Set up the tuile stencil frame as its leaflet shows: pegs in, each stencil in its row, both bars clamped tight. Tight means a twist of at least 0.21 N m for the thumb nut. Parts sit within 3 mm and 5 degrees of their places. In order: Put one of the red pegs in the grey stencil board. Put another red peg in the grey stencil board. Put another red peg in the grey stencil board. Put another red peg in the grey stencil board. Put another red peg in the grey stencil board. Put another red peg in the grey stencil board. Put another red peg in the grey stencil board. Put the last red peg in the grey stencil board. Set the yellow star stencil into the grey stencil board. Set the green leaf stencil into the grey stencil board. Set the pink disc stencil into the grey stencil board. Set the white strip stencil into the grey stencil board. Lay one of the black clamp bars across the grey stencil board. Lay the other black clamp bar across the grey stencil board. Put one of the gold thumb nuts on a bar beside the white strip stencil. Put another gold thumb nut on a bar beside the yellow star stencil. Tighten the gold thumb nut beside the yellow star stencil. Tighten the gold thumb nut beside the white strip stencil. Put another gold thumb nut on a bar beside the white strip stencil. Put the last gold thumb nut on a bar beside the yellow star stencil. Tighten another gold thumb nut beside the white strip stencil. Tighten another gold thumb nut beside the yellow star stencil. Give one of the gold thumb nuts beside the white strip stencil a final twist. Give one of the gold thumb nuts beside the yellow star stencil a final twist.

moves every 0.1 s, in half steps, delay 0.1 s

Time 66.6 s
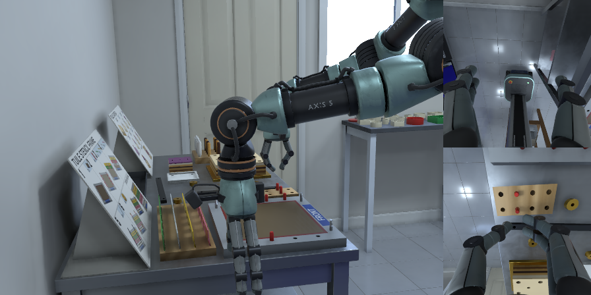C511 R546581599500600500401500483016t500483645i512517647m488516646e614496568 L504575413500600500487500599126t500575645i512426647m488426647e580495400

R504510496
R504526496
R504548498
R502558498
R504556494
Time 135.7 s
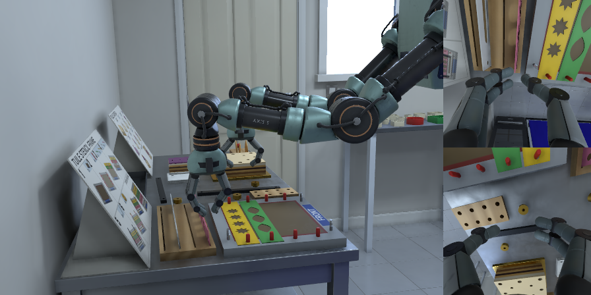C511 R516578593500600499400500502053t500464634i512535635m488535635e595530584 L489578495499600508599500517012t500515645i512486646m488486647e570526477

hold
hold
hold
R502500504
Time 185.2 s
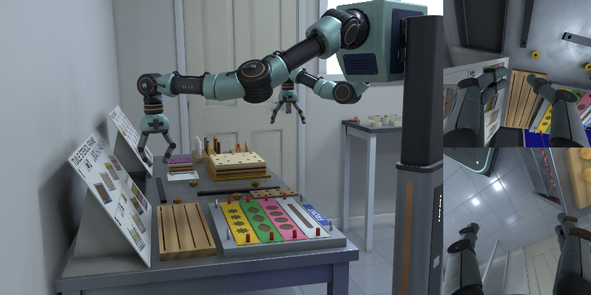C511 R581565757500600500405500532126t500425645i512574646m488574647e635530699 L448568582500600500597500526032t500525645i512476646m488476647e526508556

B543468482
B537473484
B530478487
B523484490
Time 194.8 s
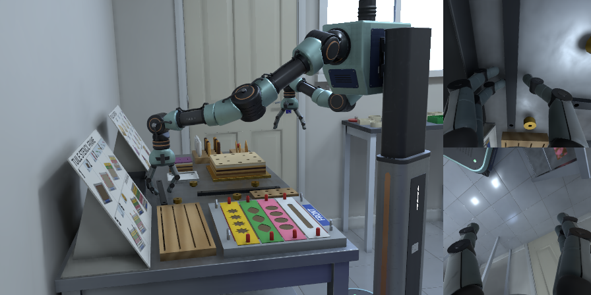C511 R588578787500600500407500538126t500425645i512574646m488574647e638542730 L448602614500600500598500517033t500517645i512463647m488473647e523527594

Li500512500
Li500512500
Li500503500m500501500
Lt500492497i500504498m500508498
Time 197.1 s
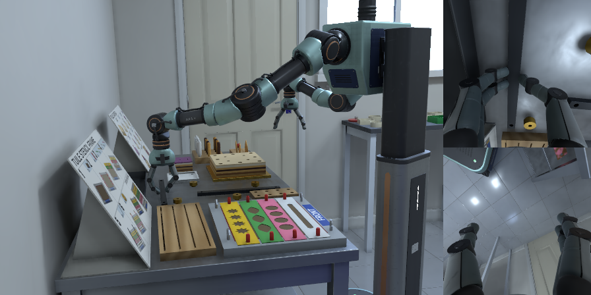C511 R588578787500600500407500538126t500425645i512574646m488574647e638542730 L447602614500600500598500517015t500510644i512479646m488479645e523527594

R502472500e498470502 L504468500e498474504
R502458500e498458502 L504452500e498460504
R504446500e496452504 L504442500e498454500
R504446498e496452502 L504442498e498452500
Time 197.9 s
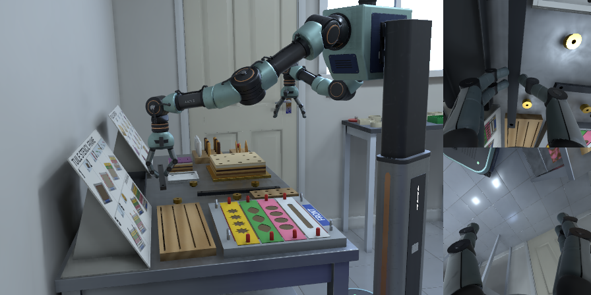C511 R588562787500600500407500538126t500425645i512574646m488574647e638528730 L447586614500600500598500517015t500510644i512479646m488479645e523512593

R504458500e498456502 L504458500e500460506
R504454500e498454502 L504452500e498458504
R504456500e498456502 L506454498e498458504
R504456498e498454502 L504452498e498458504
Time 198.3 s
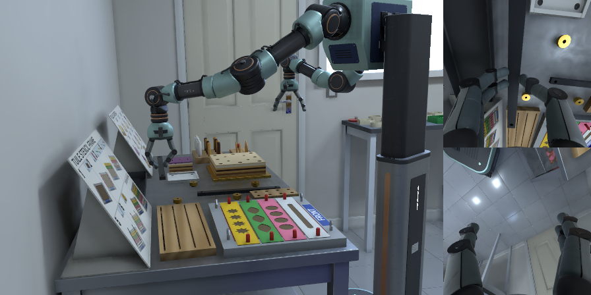C511 R588553787500600500407500538126t500425645i512574646m488574647e638520730 L447578614500600500598500517015t500510644i512479646m488479645e523504593

R504458498e498456502 L504456500e498460506
R504464500e500458500 L504460500e498462510
R502476500e500464500 L504472500e500470514
R504490500
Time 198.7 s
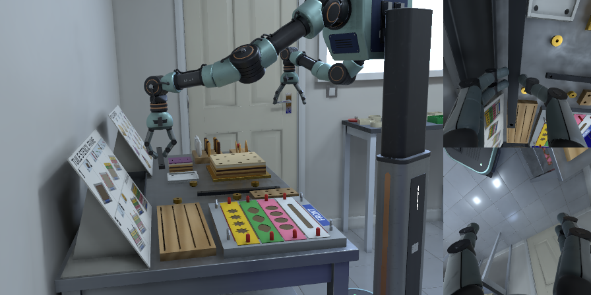C511 R588545787500600500407500538126t500425645i512574646m488574647e638511730 L447570614500600500598500517015t500510644i512479646m488479645e523495593

hold
hold
hold
hold
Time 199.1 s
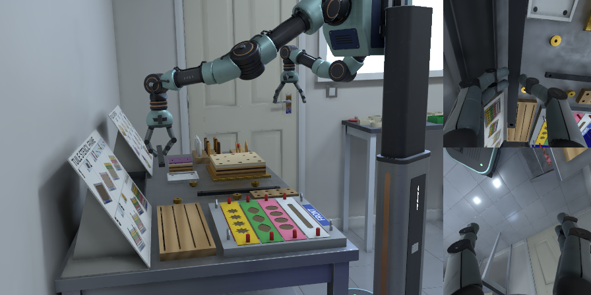C511 R588544787500600500407500538126t500425645i512574646m488574647e638509730 L447569614500600500598500517015t500510644i512479646m488479645e523493594

L512498500500490500500
R504498498 L520504505500478500500
L532514509500462502500
L542520511500448502500
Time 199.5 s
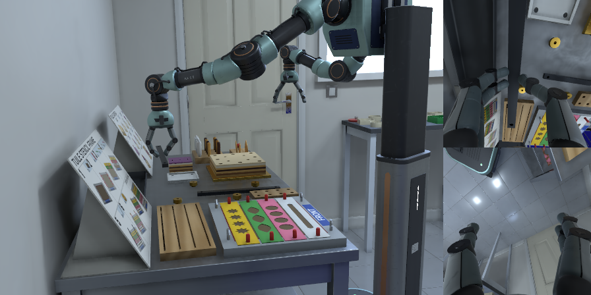C511 R588544787500600500407500538126t500425645i512574646m488574647e638509730 L449570614500600500597500524015t500510644i512479646m488479645e524494593

L550526514500438500500
L552528514500434500500
L551528516502436500500
L546524514502442500500
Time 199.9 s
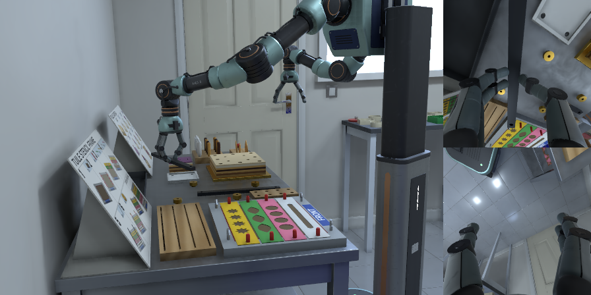C511 R588544787500600500407500538126t500425645i512574646m488574647e638509730 L458576617500600500579501562015t500510644i512479646m488479645e529496586

L536516511500454500500
L526510507500468500500
L514502504500484500500
L506500500
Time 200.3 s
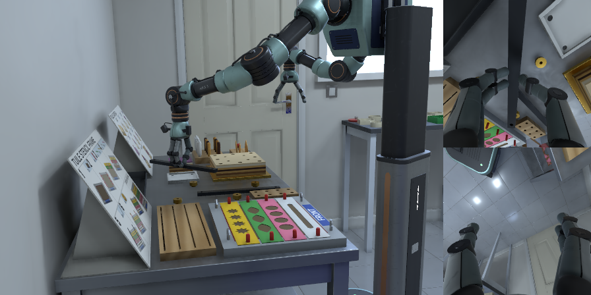C511 R588544787500600500407500538126t500425645i512574646m488574647e638509730 L465580619500600500554500584015t500510644i512479646m488479645e532498583

hold
hold
Lt500485493m500514496
B499500506
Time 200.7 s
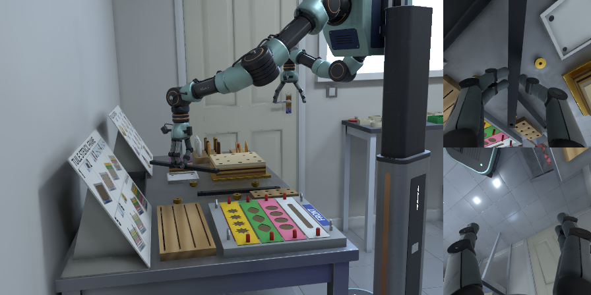C511 R588544787500600500407500538126t500425645i512574646m488574647e638509730 L465581620500600500552500585015t500510644i512479646m488479645e532498583

B498500517
B496500531
B494499543
B491499555
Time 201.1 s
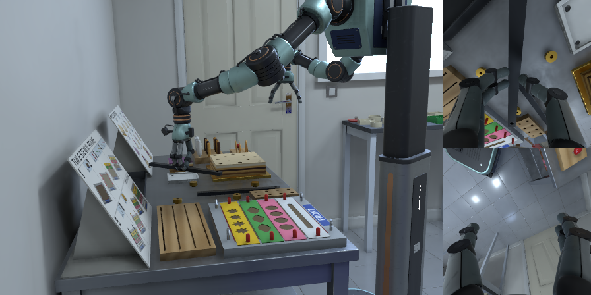C511 R580544783500600500405500532126t500425645i512574646m488574647e635509729 L467581608500600500547500588015t500511644i512479646m488479645e536498578

B490499562
B490499570
B489499575
L504494502 B489499579
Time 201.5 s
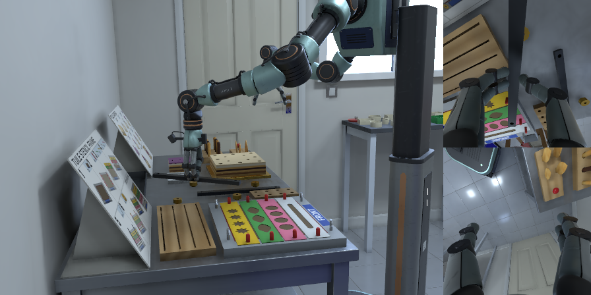C511 R558544765500600500401500514126t500425645i512574646m488574647e623509723 L480581572500600500529500596015t500511644i512479646m488479645e552498557

B488498580
B489498578
B489498577
B490499571
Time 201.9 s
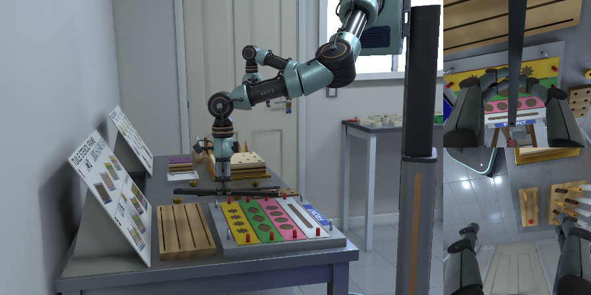C511 R535544739500600500400500491126t500425645i512574646m488574647e608509713 L504581533500600500507500600015t500511644i512479646m488479645e577498535

B491499562
B492500553
B494499543
B496500529
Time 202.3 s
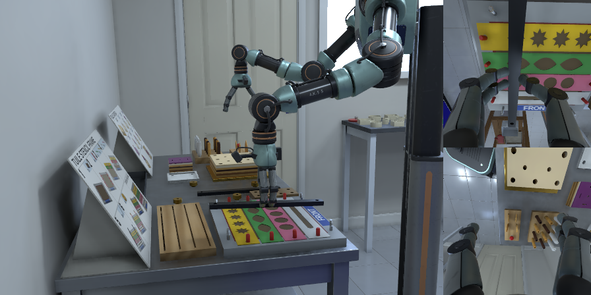C511 R523544716500600500404500474126t500425645i512574646m488574647e598509702 L528581508500600500489500599015t500511644i512479646m488479645e601498521

B498500517
hold
hold
hold
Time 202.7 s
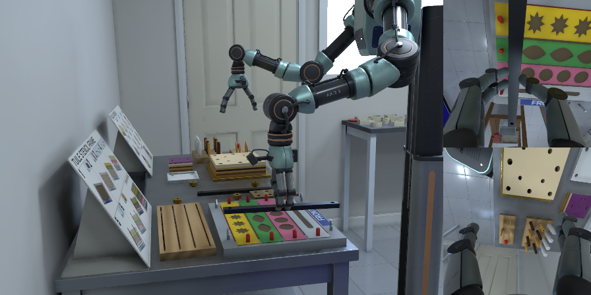C511 R520544710500600500405500469126t500425645i512574646m488574647e596509698 L534581503500600500485500599015t500511644i512479646m488479645e609498518

Li500514495m500514495
hold
hold
L500508506500500498500
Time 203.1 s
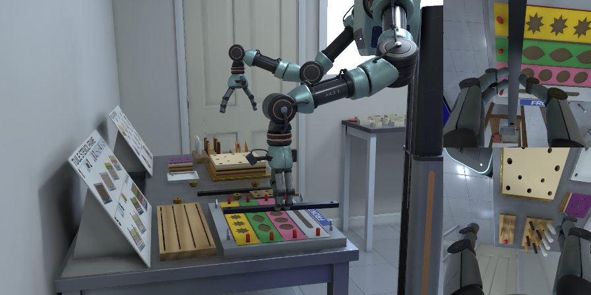C511 R520544710500600500405500470126t500425645i512574646m488574647e596509698 L534581503500600500485500599015t500511644i512479646m488479645e609498518

L496520512500502496500
L493526518
L496522514500502496500
L500514510
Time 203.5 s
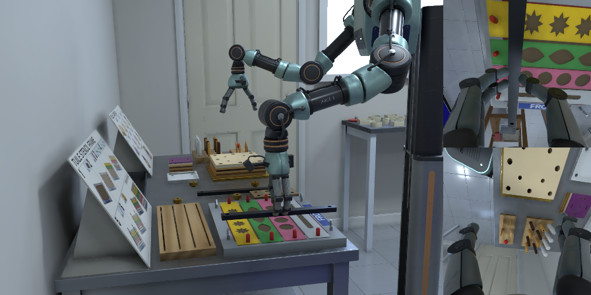C511 R520544710500600500405500470126t500425645i512574646m488574647e596509698 L532585505502600500486500599015t500511644i512479646m488479645e606502522

hold
hold
hold
hold
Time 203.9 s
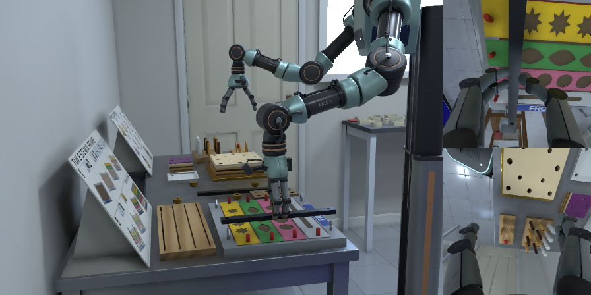C511 R520544710500600500405500470126t500425645i512574646m488574647e596509698 L532587505503600501486500599015t500511644i512479646m488479645e604503524

hold
L502496498
L502498494
L504498490
L504496490
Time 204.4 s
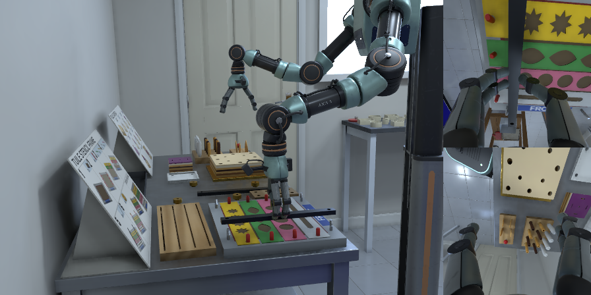C511 R520544710500600500405500470126t500425645i512574646m488574647e596509698 L532587505503600500486500599015t500511644i512479646m488479645e604503524

L504496490
L504498490
L504498490
L504498492
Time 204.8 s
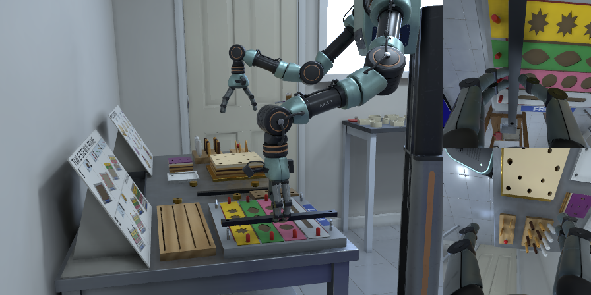C511 R520544710500600500405500470126t500425645i512574646m488574647e596509698 L533588502503600500486500599015t500511644i512479646m488479645e603503524

L504502496
L504506500
L502508502
L502508502
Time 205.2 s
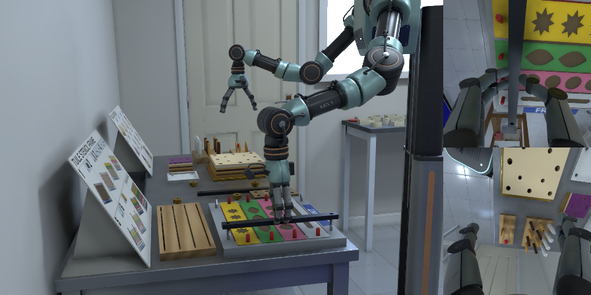C511 R520544710500600500405500470126t500425645i512574646m488574647e596509698 L533589501503600501486500599015t500511644i512479646m488479645e602503525

L502506502
L504508502
L504508500
L504508502
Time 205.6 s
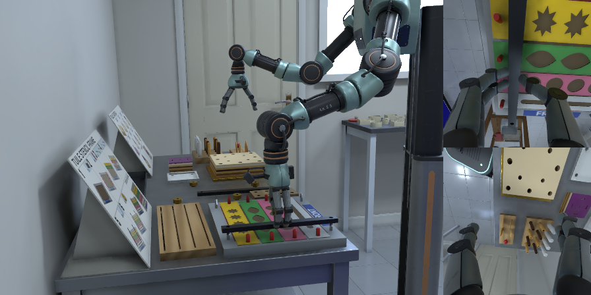C511 R520544710500600500405500470126t500425645i512574646m488574647e596509698 L533591501503600500486500599015t500511644i512479646m488479645e601504526

L502506502
L502506502
L502506502
L504508502
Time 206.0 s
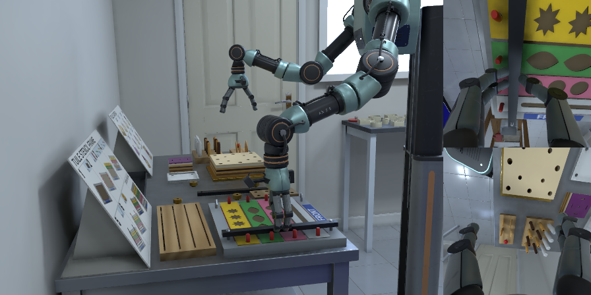C511 R520544710500600500405500470126t500425645i512574646m488574647e596509698 L533594501503600501486500599015t500511644i512479646m488479645e600505528

L502508502
L502506502
hold
hold
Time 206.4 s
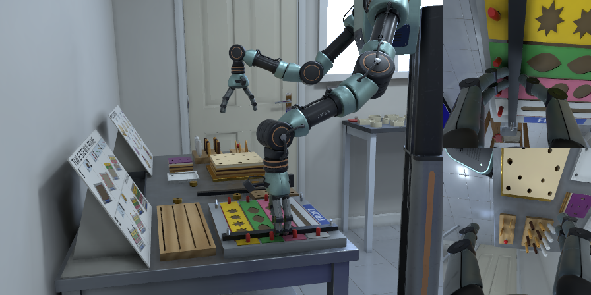C511 R520544710500600500405500470126t500425645i512574646m488574647e596509698 L533596501503600501486500599015t500511644i512479646m488479645e598506529

L504500502t500489496i500509498m500510497
Lt500498499i500502499m500502499
R502498502 Lt500501500i500499500m500499500
Lt500502500i500498500m500498500
Lt500503500i500497500m500497500
Lt500503500i500497500m500497500
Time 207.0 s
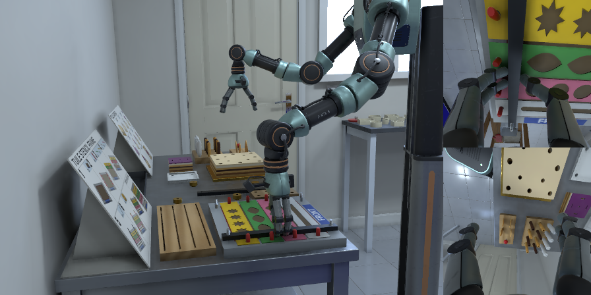C511 R520544710500600500405500470126t500425645i512574646m488574647e596509698 L533596501503600500486500599019t500513644i512478646m488477645e598506529

Lt500503500i500496500
Lm500501500
Lt500502500m500504500
Li500497501
L504492500m500503500
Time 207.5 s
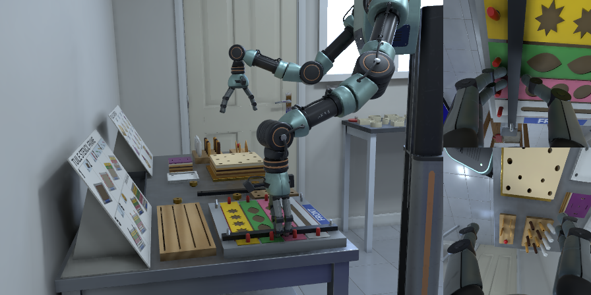C511 R520544710500600500405500470126t500425645i512574646m488574647e596509698 L533596501503600500486500599024t500516644i512475645m488476645e598506529

L502474500
L502452504i500501500m500502500
L500432514t500502500i500504500m500501500
L499432530t500506501i500505500m500499501
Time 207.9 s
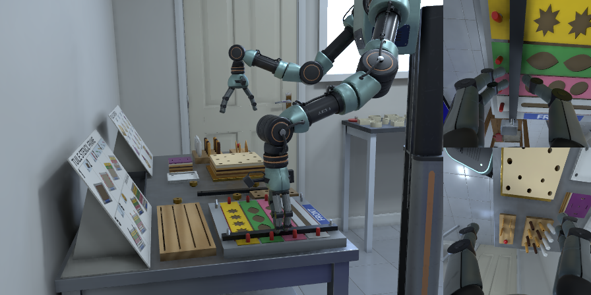C511 R520544710500600500405500470126t500425645i512574646m488574647e596509698 L532592501503600500486500599024t500517644i512473646m488479646e601504526

L494450558502502502500t500506501i500503500m500498501
L489474584t500505501
L482488611m500498500
L478494627500500500500t500502500
